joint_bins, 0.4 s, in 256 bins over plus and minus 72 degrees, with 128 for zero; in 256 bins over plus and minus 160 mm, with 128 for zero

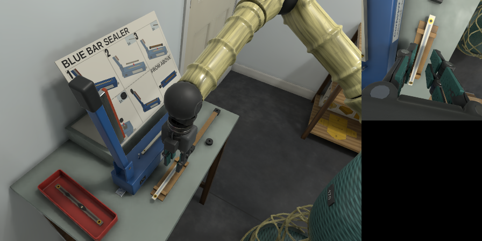R joints 120 20 68 108 -65 -71 -5, 632 80 80, 0 1 -100, -99 11 0, 28. Torso joints 459. Camera 503 452 657, 23 -66 -72, -91 -40 8

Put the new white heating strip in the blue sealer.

127 127 126 128 127 130 128 64 128
